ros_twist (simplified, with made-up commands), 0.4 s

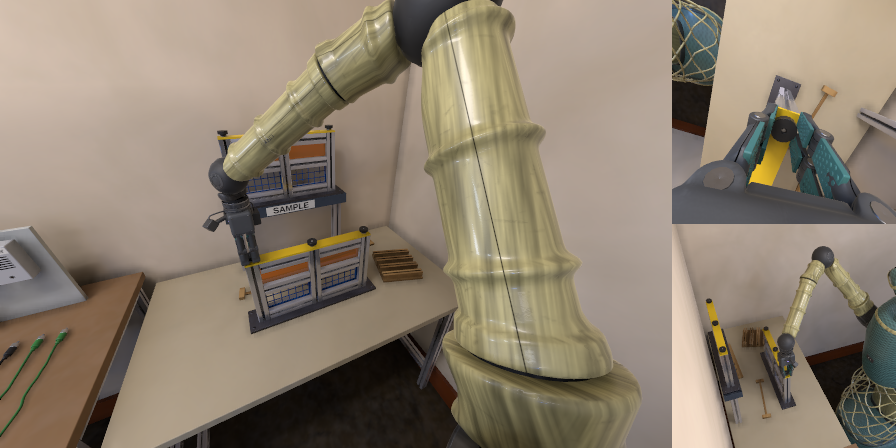R 698 -97 282, 0 0 -100, 100 -6 0, 28. Base. Head -31 30. Camera 128 -47 679, 74 -44 -50, -51 -86 0

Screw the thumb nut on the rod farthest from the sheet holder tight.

twist: {linear: {x: 0.000, y: 0.000, z: 0.000}, angular: {x: 0.00, y: 0.00, z: 0.00}}
gripper: {position: 0.042}
cmd_vel: {linear: {x: 0.000, y: 0.000}, angular: {z: 0.000}}
head: {pan: 0.00, tilt: 0.00}
